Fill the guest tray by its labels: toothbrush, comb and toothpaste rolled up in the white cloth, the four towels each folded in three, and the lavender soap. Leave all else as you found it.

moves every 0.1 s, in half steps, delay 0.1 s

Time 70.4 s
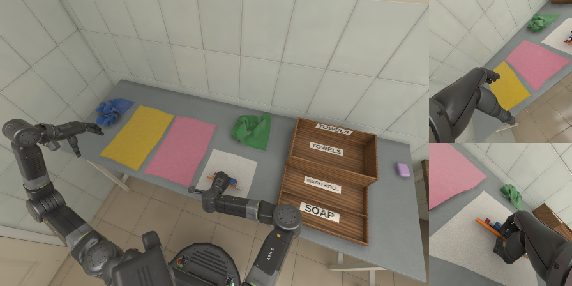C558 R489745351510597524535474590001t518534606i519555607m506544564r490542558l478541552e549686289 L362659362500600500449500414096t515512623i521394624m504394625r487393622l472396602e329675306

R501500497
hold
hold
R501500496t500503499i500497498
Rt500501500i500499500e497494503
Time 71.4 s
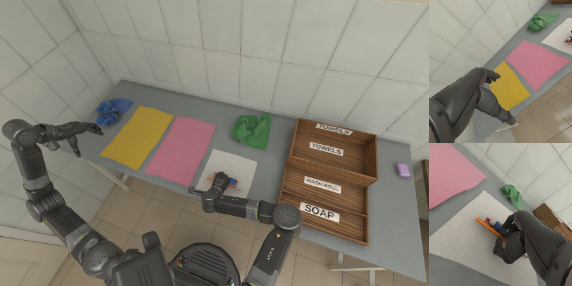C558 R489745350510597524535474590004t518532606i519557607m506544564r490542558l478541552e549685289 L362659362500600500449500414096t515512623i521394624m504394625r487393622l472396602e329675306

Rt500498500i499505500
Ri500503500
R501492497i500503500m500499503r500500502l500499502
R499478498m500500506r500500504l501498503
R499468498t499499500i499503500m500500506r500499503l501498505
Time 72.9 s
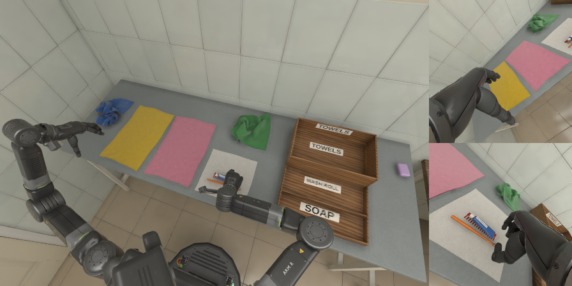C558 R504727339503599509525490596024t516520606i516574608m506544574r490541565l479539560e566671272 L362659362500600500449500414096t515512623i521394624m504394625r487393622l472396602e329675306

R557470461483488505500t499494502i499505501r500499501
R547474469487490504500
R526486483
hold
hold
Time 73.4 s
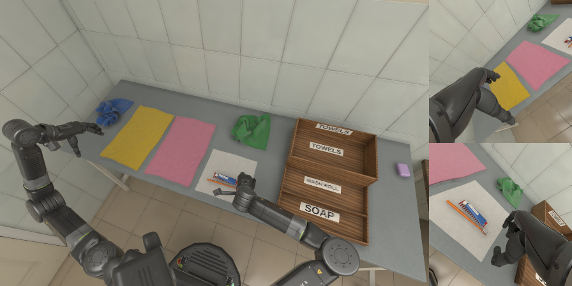C558 R513722333500600501519499598032t515514608i516579609m506544574r490540566l479539560e574669261 L362659362500600500449500414096t515512623i521394624m504394625r487393622l472396602e329675306

hold
hold
hold
R501498497t501499503i500503505m500500503
Rt502493511i501511513m499501518r500497509l500499504
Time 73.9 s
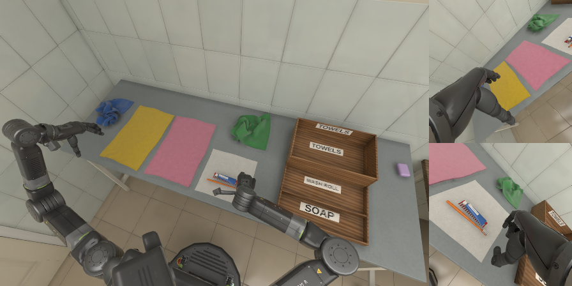C558 R513722333500600500519499598033t515514609i515580610m506543575r490540566l479539560e574669261 L362659362500600500449500414096t515512623i521394624m504394625r487393622l472396602e329675306

Rt501484515i502520515m498520540r499510538l501499522
Rt499478511i504522509m498550545r496536554l497520544
Rt499482505i505512504m499559532r498561545l491554542
Rt500489500m500545511r499554519l492563521
Rt499495499i502502500m500519500r500535501l495543501
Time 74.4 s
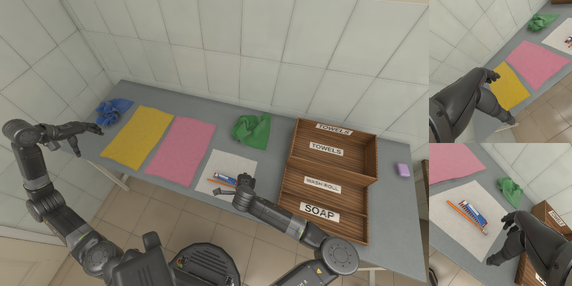C558 R513722333500600500519499598096t516489623i520604625m504600626r487591624l472584610e573669261 L362659362500600500449500414096t515512623i521394624m504394625r487393622l472396602e329675306

Rm500507499r500516497l500519493
Rt499501500i500501500m500501500r500506499 L505500496t500499500i500501500m500501500r500502500l500501501
R501500496i500499500 L529514493t500496501i500502501
R500502494t500503501i500497501m500497500r500498500l501499500 L557532489t500499500i500501500m500502500
R502504493r500498500l501498501 L573544486t500499501i500501501m500503500r500502500l500501501
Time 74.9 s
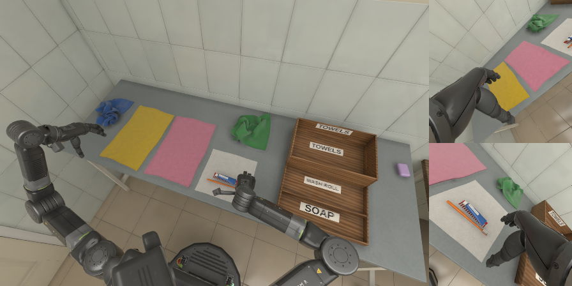C558 R513722332500600500519499598096t515489623i521604625m504605625r487605622l472603603e574669261 L368663361500600500449500414096t515509624i521396625m504395625r488395622l472397603e328676304

R502504493t500503501i500497501m500497500r500497500l501497502 L576544487500502500500t500498501i500503501m500502500r500502500l500501500
R500502494498498501500 L576544487t500498501m500503500r500502500l500502501
R501502496t500503500i500497500m500497500r500498500l499502499 L576544487t500496500i500501500r500502500l500501501
R501502496t500504501i500498500m500499500r500498500l499499500 L576544487t500497501m500501500r500503500l499500500
R500502494t500501500m500498500 L576544487t500489502i500501500m500502500r500504500l500501500
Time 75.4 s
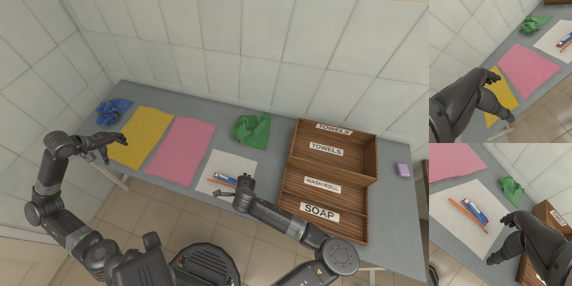C558 R513723331500600500518500598091t515494624i521600625m504601625r488602622l472600605e574670261 L387676359500600500448500414092t515507624i521401626m504398625r488398622l472400605e328678303

R502502493t500502500i500499500r500497500l500499501 L576544487t500498500i500499499m500503500
R502502493t500506501i500497501m500498500r500496500l499500500 L576544487500502500500t500500499m500505500r500503500l501500500
R500504494t500502500i500497500m500496500l500501500 L576544487t500503498l500501501
R500504494500498500500t500503500i500498500m500498500r500496500l500498501 L575544485t500499499m500504500r500503500l500502502
R500502494t500498499i500501499m500498500r500498500l500501500 L575544485l500501501
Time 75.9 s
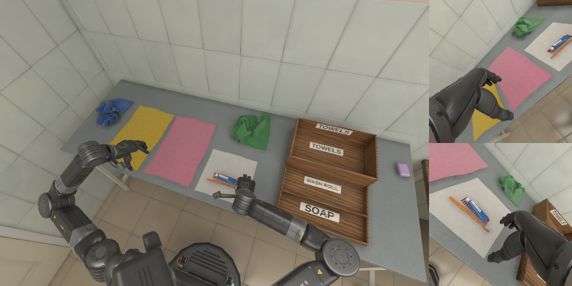C558 R513724330500600500518500598084t515498625i521596626m504597625r488597622l472597606e574670260 L407688355500600500448500415084t515503624i521405627m504403625r488403622l472402606e334684312

R500502494t500502499i500497499m500496500r500497500l500498501 L576544487t500497500i500498498m500503500r500503500l500502501
R500502494t500502500i500498500m500498500 L574544488502502499500t500492501i500495499l500502501e539524538
R500502494t500501500m500498500l500498501 L573544486t500497500i500494498l500501501e543522537
R500502494t500502500i500498500r500498500l500498501 L575544485i500500499m500502500r500502500l500503501
R498502494500498500500t500506500i500495500m500498500r500496500l500497501 L575544485t499500500i500508500m500504500r500504500l500503501
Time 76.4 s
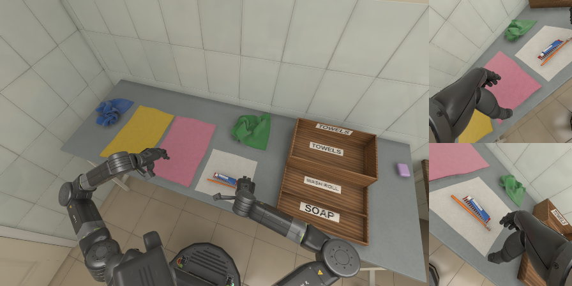C558 R513725329500600500517500599080t515499625i521595625m504595625r488594622l472595607e575671260 L425699353500600500447500415079t516497625i521400626m504406625r488406621l473405607e343689321

R498504494t500504500i500496500m500495500r500497500 L574544488
R500502494t500503500m500498500r500496500l500497501 L574544488500502500500t500497500i501503498m500504500r500504500l499500500
R500502492i500498500m500498500r500498500 L573544486t500499500i500499499m500501500r500502500
R498502492t500501500i500499500r500497500l500497501 L573544486t500490500m500503500r500502500l499499500
R498502492t500506500i500497500m500498500 L573544486t500499500i500501500m500502500r500502500l499500500
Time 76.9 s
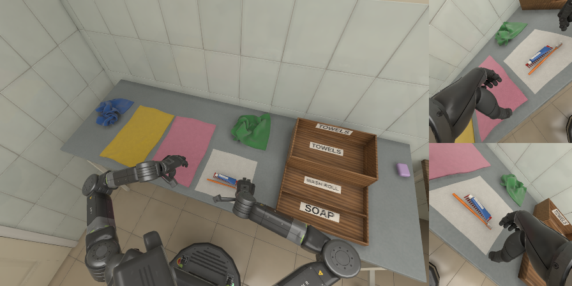C558 R512727328500600499516501599071t515504624i521590625m504591625r488589621l472591608e575671259 L445712350500600500446500416072t515496624i521407626m504411625r488411621l473411609e359697330

R500500494500498500500t500502500m500496500 L569542487t500499500i500504500
R501500496t500503500m500499500 L545528490
Rt500499500m500499500 L517510495i500504500
Rm500498500 Lt500495500i500501500m500502500l501500500
Lt501484499i500506500m500505500
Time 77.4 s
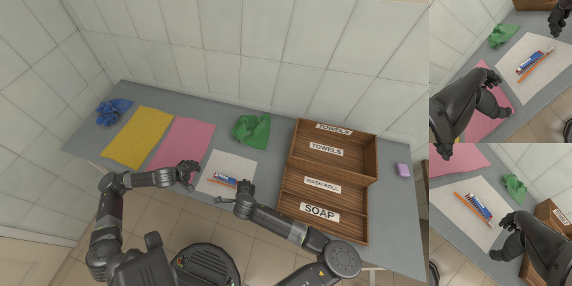C558 R512727327500600499515501599066t515507625i521587625m504589625r488588621l472589609e575672259 L457719348500600500446500416066t515493625i521412626m504413625r488412621l472411609e372703334

Lt500501500i500499500m500501500
R499498498 L499498498500502500500t500505500i500501500m500499500
R497498499
hold
hold
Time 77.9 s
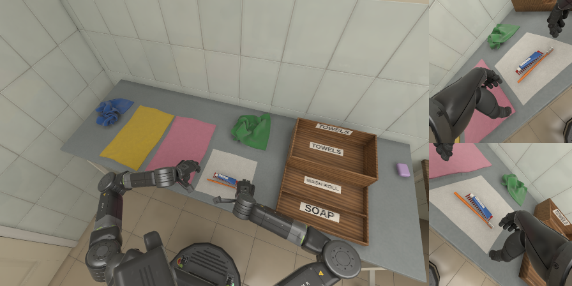C558 R512727327500600499516501599065t515507625i521587625m504587625r488588621l472589609e575672259 L457719348500600500445500416065t515493625i521413626m504414625r488412621l473411609e371703334

hold
R499504496r500497500l501498500 L503508497i500499500r500503500l500502500
R499510496t500505500i500497500m500499500r500495500l501495500e500500500 L507518496t500493500i500502500m500502500r500505500l500504500
R499514498t500502500i500498500m500498500r500498500l500497500e499502503 L511524495t500498500i500501500r500502500l500501500
R498512501t500504500i500495500m500495500r500495500l500496500e501504502 L510524493t500496500i500504500m500505500r500505500l499504500
R499512498t500504500i500495500 L510524493t500497500i500504500m500505500
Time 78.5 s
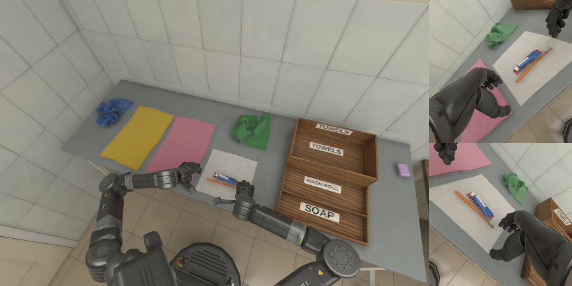C558 R512730327500600499515501599061t515510625i521585625m504586625r488584621l473585609e575672259 L458724347500600500445500416060t515489625i521414626m504415625r488416621l473414609e372705334

R499512498i500495500m500495500r500495500l500495500 L511522495t500496500m500505500r500505500l500504500
R499514498t500504500i500495500m500495500r500496500 L509524495t500496500i500504500m500505500r500504500l500503500
R499514498t499504500i500495500m499495500r500495500l500495500 L509522495t500496500i500504500m500505500r500505500l500504500
R499514498t499504500i500495500m499495500l500497500 L509522495t500496500i500505500m500504500
R499512498t500504500i500495500m500495500r500495500l500496500 L510522493t500496500i500505500m500505500r500505500l500504500
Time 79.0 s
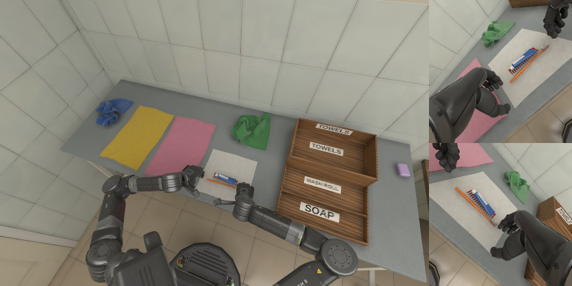C558 R512734327500600499515501599046t515516625i521577625m504577625r488576622l473578609e575675260 L462731346500600500445500416046t515484625i521421626m504424625r488424622l472421609e374710332

R497512499t500504500i500496500m500496500 L510522493t500496500i500505500l500504500
R497512499t500504500i500495500m500495500r500496500l500496500 L508522493t500495499i500503499m500501499r500504500l500505500
R499512498t500505500l500497500 L509524495t501484497i500509498m500504499
R499512498t500502500i500499500m500499500 L509522495t500497500i500504500m500503500
R499508498t500506499i500497500m500499500 L505512496t500492499i500505500m500503500
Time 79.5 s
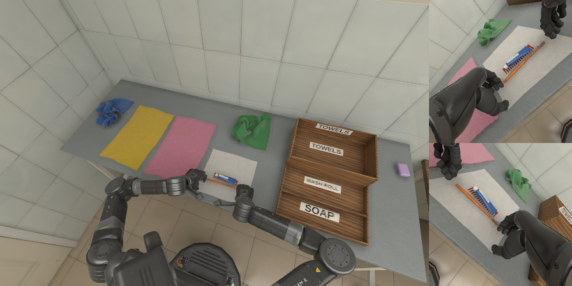C558 R512737327500600499515501599035t515521625i520571625m504571625r488572622l472574609e575677260 L464737345500600500445500416029t516473623i521429624m504428624r488428621l472426609e375713331

Rt500501500i500499500 Lt499505501i500499501m500500501
Rt500505499i500497500m500498500
Rt500499500i501501500m500499500
hold
Rm500501500
hold
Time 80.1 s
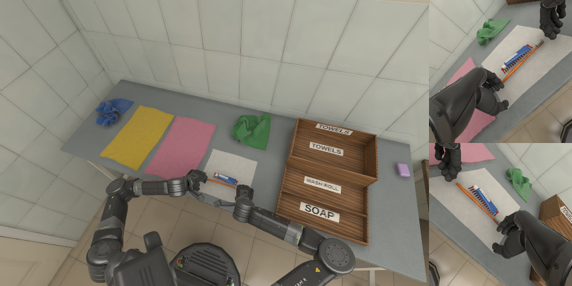C558 R512738327500600499516501599031t515524624i521570625m504570625r488571622l472573609e575677260 L465738345500600500445500416032t515476624i521430625m504429625r488429621l472427609e376714331

L497498497
hold
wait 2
R500508500 L500506500
R498516501 L501516502e495500497
R498522501 L501522502
